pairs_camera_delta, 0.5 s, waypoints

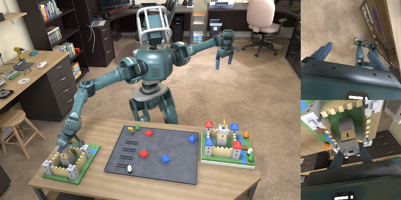R -462 250 1180, -44 66 61, -25 56 -79, 48. L 496 -238 1511, 6 82 57, -83 35 -42, 110. Base. Camera 1006, -5 -82 -57

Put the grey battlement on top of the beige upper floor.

R: position x=+1 y=+8 z=+6 rotation rx=+0.5 ry=-0.1 rz=+0.1 grip=-12 | L: position x=+0 y=+0 z=+0 rotation rx=+0.0 ry=+0.0 rz=+0.5 | base forward=+0 left=+0 turn_left=+0.0
